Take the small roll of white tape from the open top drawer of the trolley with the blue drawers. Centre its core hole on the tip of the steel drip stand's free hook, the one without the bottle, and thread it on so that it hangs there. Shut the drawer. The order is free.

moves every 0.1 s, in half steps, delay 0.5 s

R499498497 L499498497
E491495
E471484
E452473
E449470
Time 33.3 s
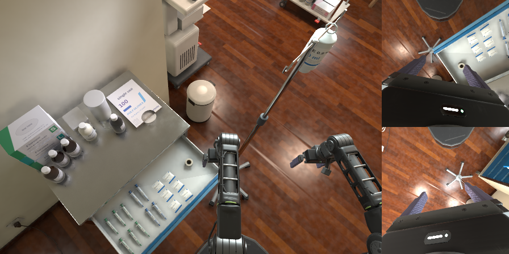C565 R643768331500600500400500499110e657695247 L544768329500600500400500499110e538693245

E464479
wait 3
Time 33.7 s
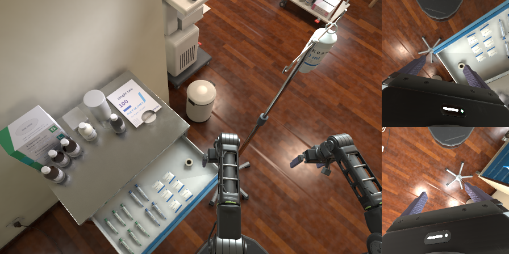C565 R643768330500600500400500499110e657695247 L544768329500600500400500499110e538693245

hold
hold
hold
L489514501506494502496
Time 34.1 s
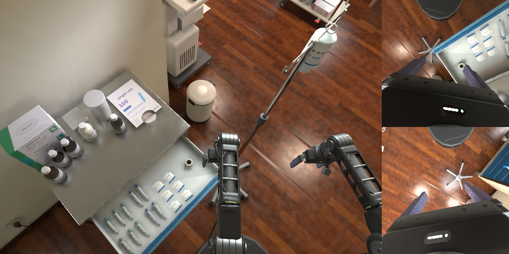C565 R643768330500600500400500499110e657695247 L544768329500600500400500499110e538693245

L476530504513490504488
L465542505521484506500
L459548507525480507484
L458552509527480508500
L459552511527478508491
L459550513527478508500
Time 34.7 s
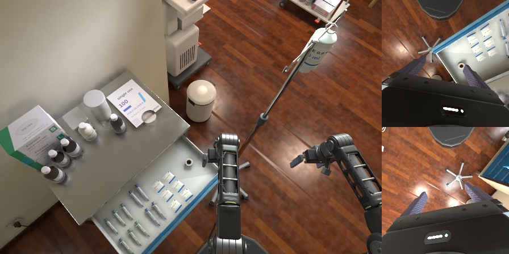C565 R643768331500600500400500499110e657695247 L543770330500600501400500497110e538693244

L461548514527478508494
L465546515528478510500
L468546516528478510500
L470544516527478508500
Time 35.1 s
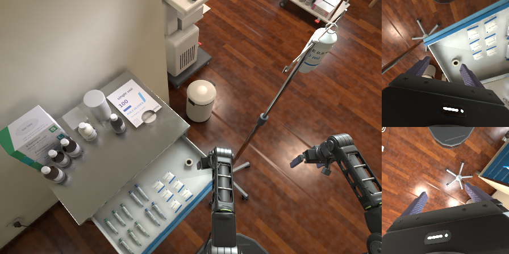C565 R643768330500600500400500499110e657695247 L533782332492598520402496481086e534690237

L472540517527478508500
L474536518526478510500
L479532517524480509500
L483526516519488506500
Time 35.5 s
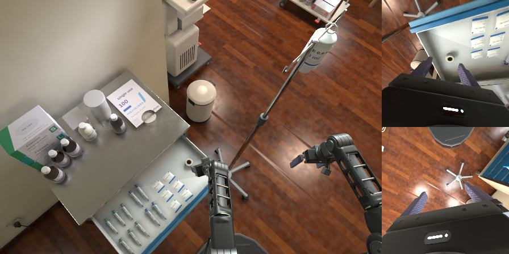C565 R643768330500600500400500499110e657695247 L525793335480591537407495464075e537690237

L485522515512494503500
L490512507
hold
hold
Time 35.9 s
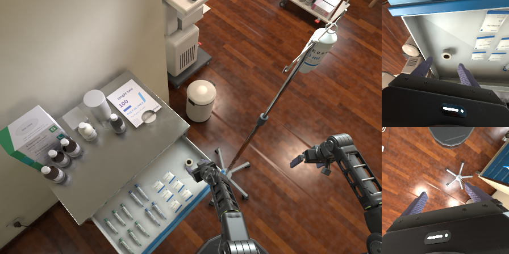C565 R643768330500600500400500499110e657695247 L520802339470582548414498450075e549691241

L501500498
L499504502
L493518510
L486536519500498500495
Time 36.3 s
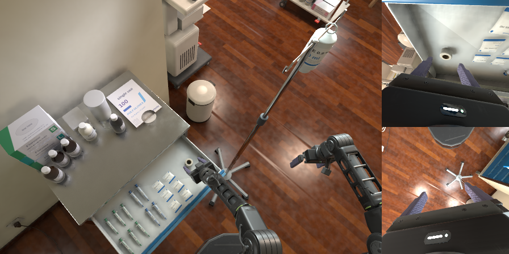C565 R643768331500600500400500499110e657695247 L516807342464577553417500444075e563697247

L484544520
L486540519502500501491
L487532515
L490528514
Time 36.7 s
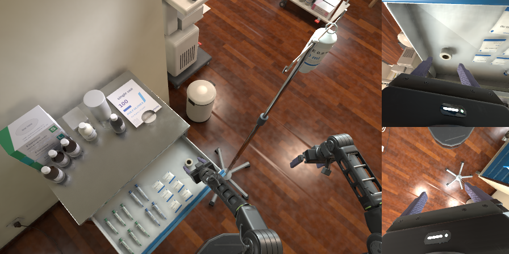C565 R643768330500600500400500499110e657695247 L517807342464577553417500444075e563697248

L493516509
hold
hold
L501498496500500500460
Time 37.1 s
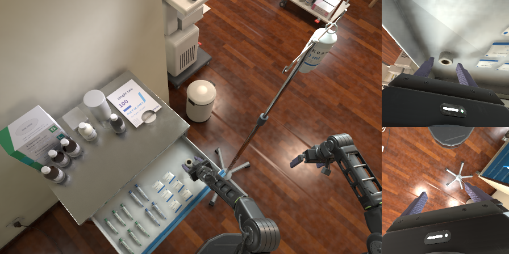C565 R643768331500600500400500499110e657695247 L513817347463576553418500443066e566706258

L501498498500500500460
L501498498500500500460
hold
hold
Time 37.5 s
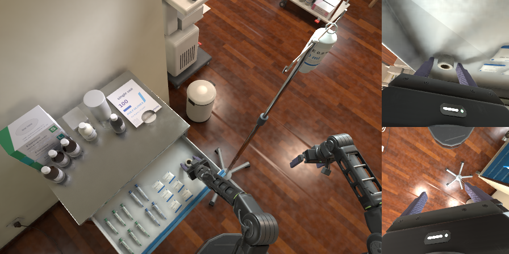C565 R643768330500600500400500499110e657695247 L512820349464576553417500443066e566708260

L501498498500500500460
L501498498500500500460
L498498499500500500490
L499496498500500500490
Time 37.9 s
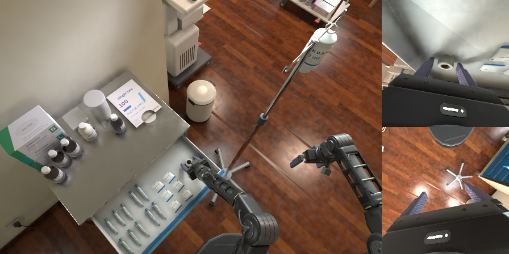C565 R643768331500600500400500499110e657695247 L512820349464576553417500443061e566708260

L505482491500500500490
L509464484
L515452475
L519446470
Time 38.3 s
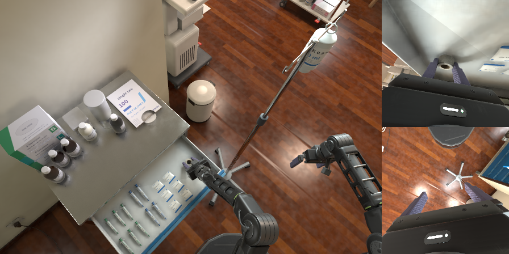C565 R643768330500600500400500499110e657695247 L512820349463576553417500443042e566708260

L517452471
L513464477
L508480486500500500500
hold
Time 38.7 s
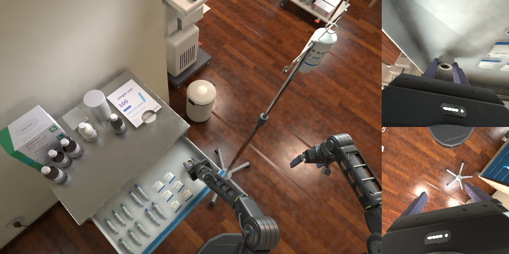C565 R643768330500600500400500499110e657695247 L514813346464576553417500444042e565702254

hold
hold
hold
hold
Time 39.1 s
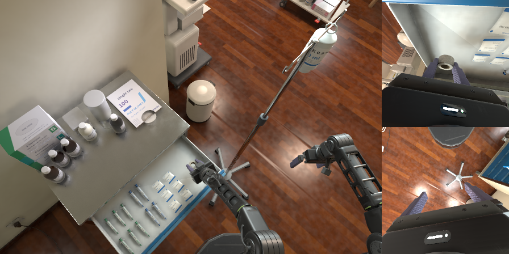C565 R643768330500600500400500499110e657695247 L517805341464577553417500444042e564696246

L499496498
hold
hold
L501498498
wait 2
L504478495498500506500
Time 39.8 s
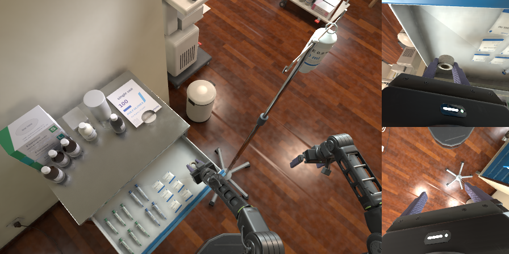C565 R643768331500600500400500499110e657695247 L517805341464576553417500444042e564696246

L506456493498502514500
L510438495496502522500
L511426497493502531500
L515416500491504537500
L518412501491504537500e527498472
L520406504491504537500e520498474
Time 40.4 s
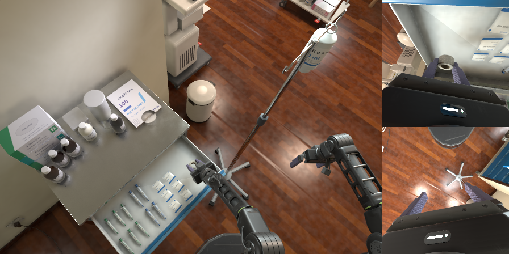C565 R643768331500600500400500499110e657695247 L517803341462576553417498444042e564696245

L521400506491506537500
L523394507491506537500
L524392509491506537500
L526392512491506537500
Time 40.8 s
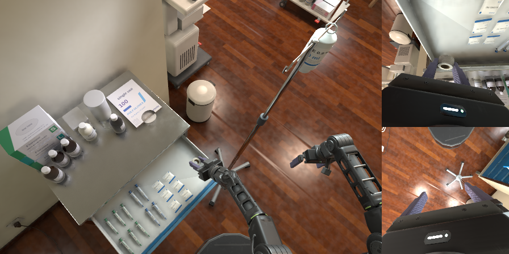C565 R643768330500600500400500499110e657695247 L521785341447568550419475448042e571693235

L526392512491508537500
L528390512492508535500
L528390510492508535500
L528390510494508536500
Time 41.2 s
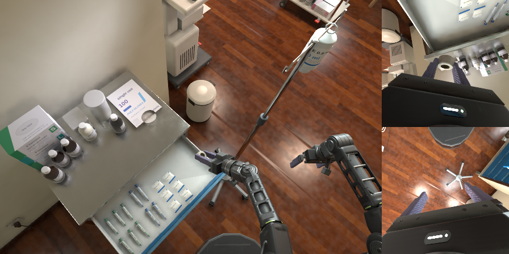C565 R643768330500600500400500499110e657695247 L525766342434557549425453453042e573693231

L528388510494508536500
L526388510495508538500
L527390508495508538500
L527390506497506539500
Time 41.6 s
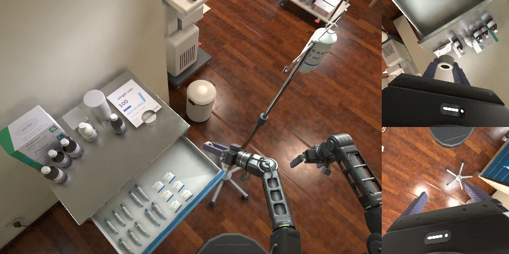C565 R643768330500600500400500499110e657695247 L532740345423539550440430462042e577694229

L526392503498506537500
L526394503500506537500
L525396501499504539500
L523400498499504539500
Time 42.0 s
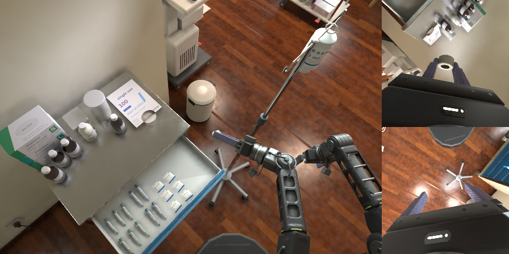C565 R643768330500600500400500499110e657695247 L538716347418520553459414470042e580695228

L524404496502504538500
L521406493502502538500
L521410493501502540500
L521414492502502538500
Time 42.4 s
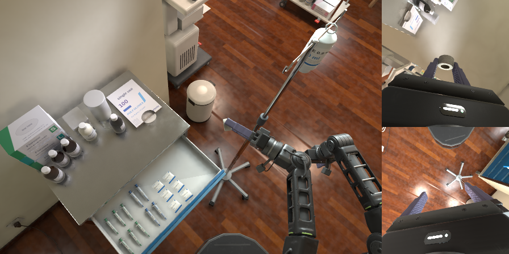C565 R643768330500600500400500499110e657695247 L544695349417502556480406473042e583696227

L521416492502500538500
L519418491502500538500
L517422490503500538500
L517428490503500538500
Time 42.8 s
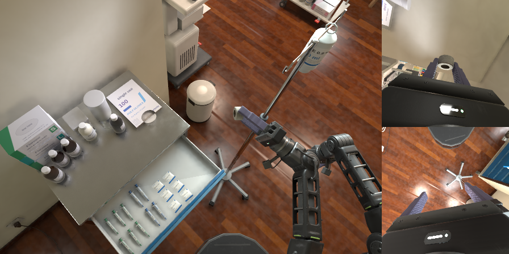C565 R643768330500600500400500499110e657695247 L550671348422476558510404474042e585697226

L517430490502498538500
L515434490502498538500
L515438492502498538500
L514442494502496536500
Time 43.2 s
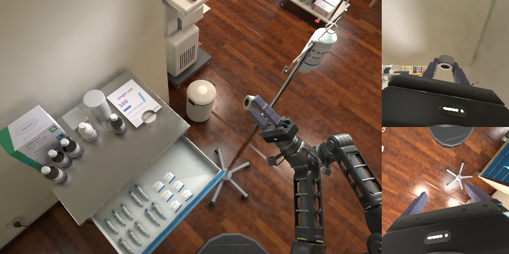C565 R643768331500600500400500499110e657695247 L554653347433454558537411473042e587698225

L512442493502496536500
L512446493502496538500
L514452496502496538500
L515456500502496538500
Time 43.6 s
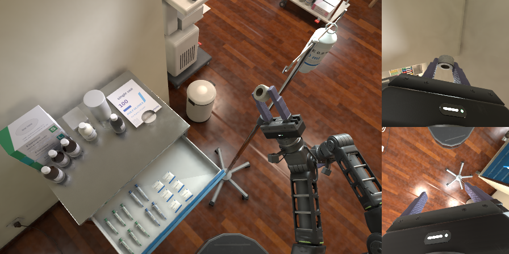C565 R643768330500600500400500499110e657695247 L558640346446438557559424473042e588699224

L512460503500496537500
L510464507500496537500
L510468509500496537500
L509474511498496535500
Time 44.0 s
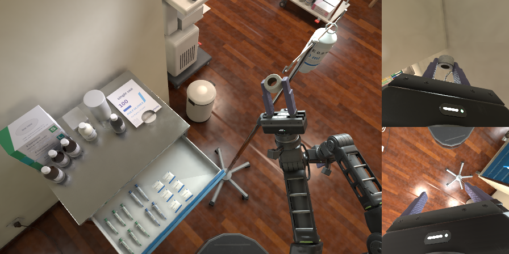C565 R643768330500600500400500499110e657695247 L562626345466424555581446476042e589700226

L508480515497496532500
L505486518498498522500
L503492520501500513500
L501496513500500506500
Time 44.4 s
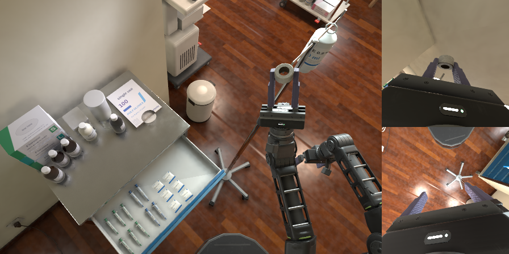C565 R643768330500600500400500499110e657695247 L565618347487417554593471479042e586699230

hold
hold
hold
hold
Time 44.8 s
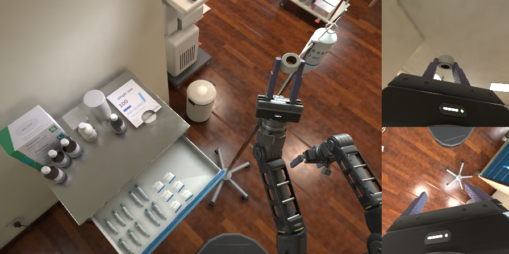C565 R643768330500600500400500499110e657695247 L567614350501417555598489482042e582699234

hold
L497498495
L497498495
hold
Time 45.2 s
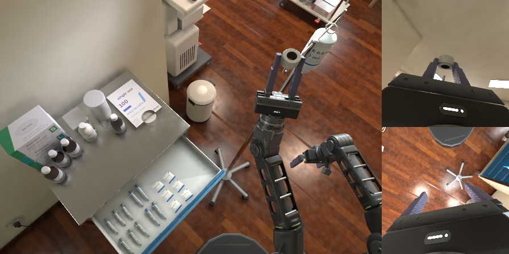C565 R643768330500600500400500499110e657695247 L567614352504417555598492481042e581699236

hold
L502510501
L505520504
L505522504
L504524501e515510504
L501522498
L499520496
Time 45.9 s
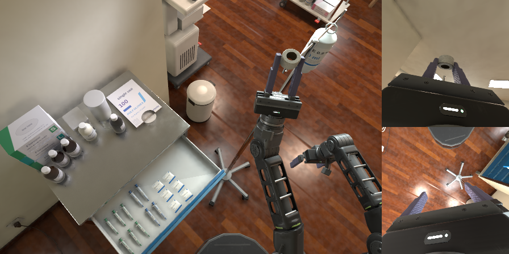C565 R643768330500600500400500499110e657695247 L567614352504417555598492482042e582699236

L499520498502500499500
L499518498506500495500
L501514498509500490500
L501512498514500487500
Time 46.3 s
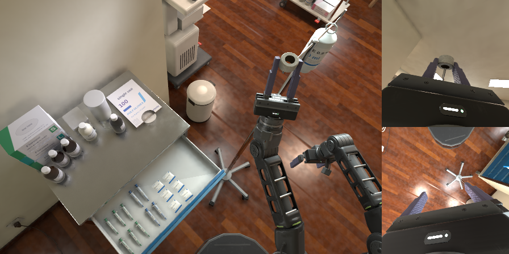C565 R643768331500600500400500499110e657695247 L568619354504417555598492482042e584700237

L500512500517500484500
L500510500520500483500
L501508498520500481500
L500510500518500480500
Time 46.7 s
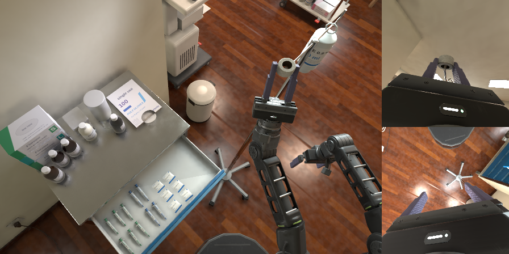C565 R643768330500600500400500499110e657695247 L568624354502415553598490481042e586703238

L502510501518500482500
L502510501515500485500
L501506498511500491500
L499502498508500494500
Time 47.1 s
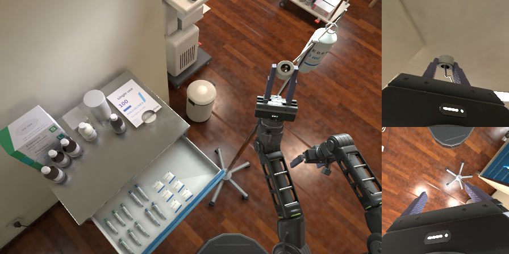C565 R643768331500600500400500499110e657695247 L569627354491409541596481479042e587708245

L499502498503500497500
hold
L499498496
hold
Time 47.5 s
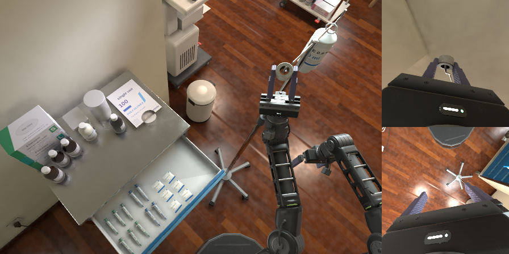C565 R643768331500600500400500499110e657695247 L570629355480407531593472476042e586712252

L499498496500500500533
hold
hold
L497498497
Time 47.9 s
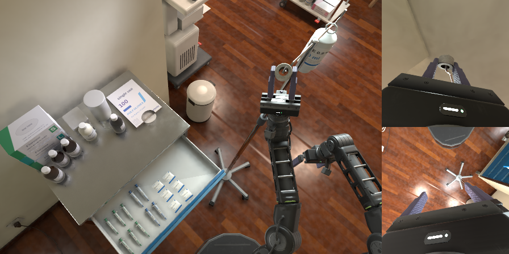C565 R643768330500600500400500499110e657695247 L570630355478407529592471476042e585713253

hold
hold
hold
hold
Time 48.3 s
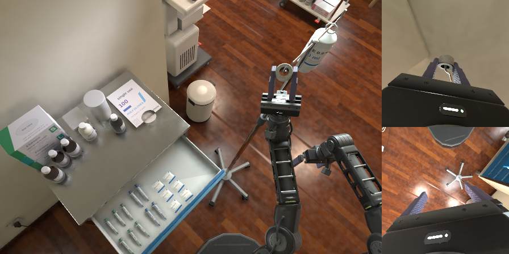C565 R643768330500600500400500499110e657695247 L570630355478407529593471476050e586713253

L499502496
L501522490
L504546487502498499500
L501572490503496497500
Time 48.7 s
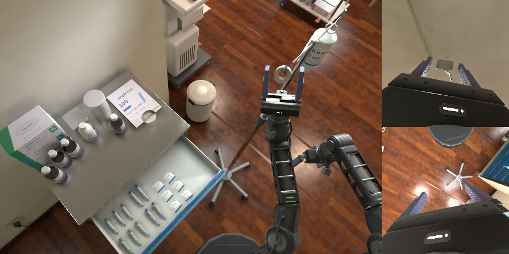C565 R643768331500600500400500499110e657695247 L570630355478407529593471476075e585713253

L495590496500494494500e536536498
L484596504491490487500e540534491
L476596510481486480500e533518480
L466596515476486476500
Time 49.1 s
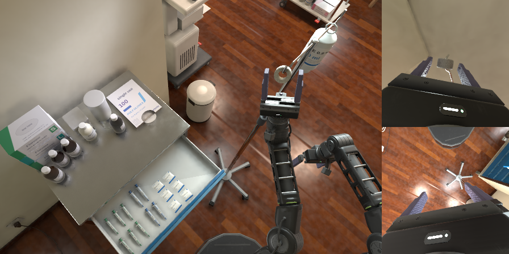C565 R643768330500600500400500499110e657695247 L571635354478407528593471476075e588714251

L463598521476486474500
L458600523477484472500
L456602523477486472497
L453602520479488473500
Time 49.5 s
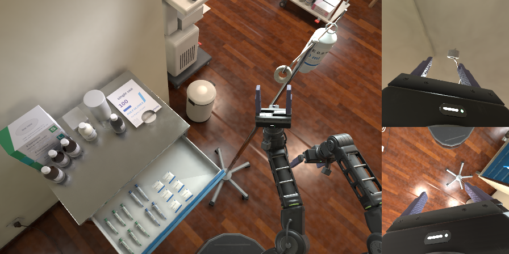C565 R643768331500600500400500499110e657695247 L568656355468411533591461485075e596719248

L453602518479488473491
L452604513479488473500
L454604508479490473491
L456604502477494472500
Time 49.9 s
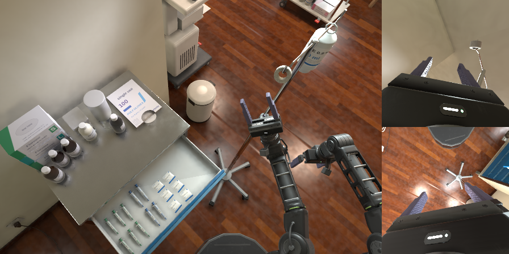C565 R643768331500600500400500499110e657695247 L560678360448427543582443503075e598720246

R499498498 L458606494475494472493
L461606485474496474500
L465604477472498473493
L470602468472500475500
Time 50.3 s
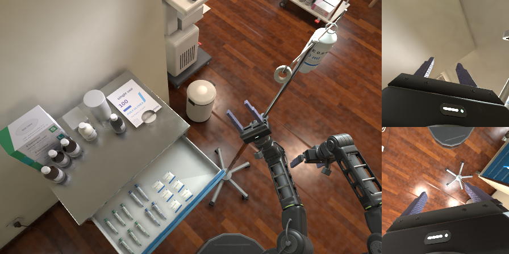C565 R643768331500600500400500499110e657695247 L550702364431446548569430520058e596720248

L472598459471500477493
L480594448469502479500
L486590442466504480493
L490584435468506482500
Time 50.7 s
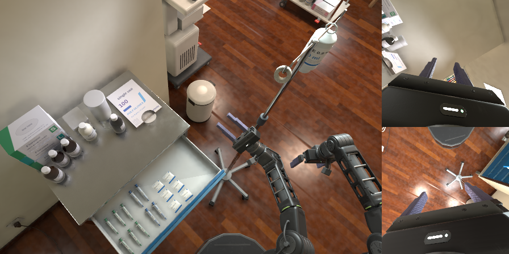C565 R643768331500600500400500499110e657695247 L543723362422468554555424534047e595716246

L493582431467506484494
L496578426465506486500
L497576422465506486494
L500574421466506488500
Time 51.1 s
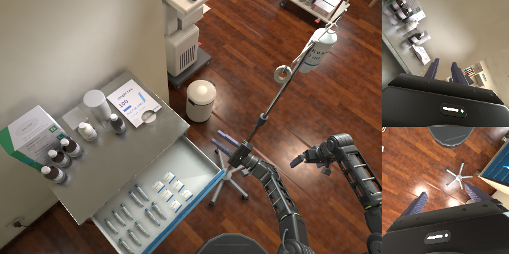C565 R643768331500600500400500499110e657695247 L538745352420494559543426551032e592708239

L502572420465506490493
L504568420463506489500
L504568420463504489497
L504570422463504491500
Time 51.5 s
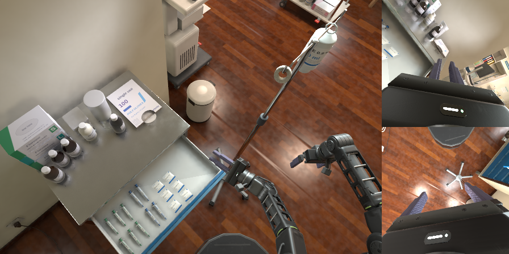C565 R643768330500600500400500499110e657695247 L537765335425521562539438568017e582696228

L503570426462504493495e472490496
L502572430462504493500
L500574434463502491500
L498574441463500491500
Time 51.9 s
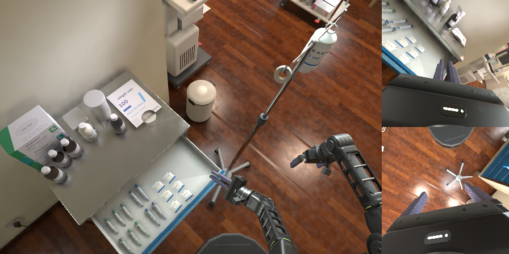C565 R643768330500600500400500499110e657695247 L538781317430543557539455581004e572690222

L495576451463500491500
L492578462467498491500
L491578473472496490500
L491566487481498493500
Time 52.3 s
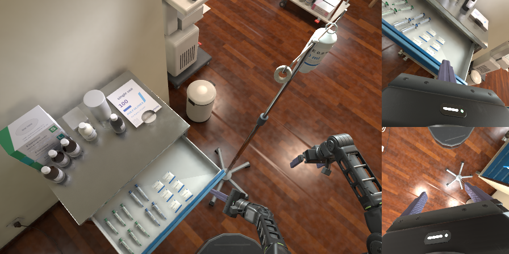C565 R643768330500600500400500499110e657695247 L539797302435561545540477589000e567688223

L490550497492500498500
L494526500
L498508499
L499500498
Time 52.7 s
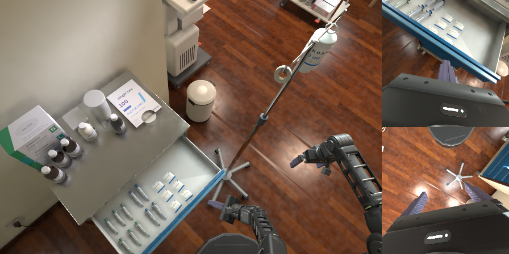C565 R643768331500600500400500499110e657695247 L538812294438573529538496592000e567690230

hold
hold
hold
L500498500
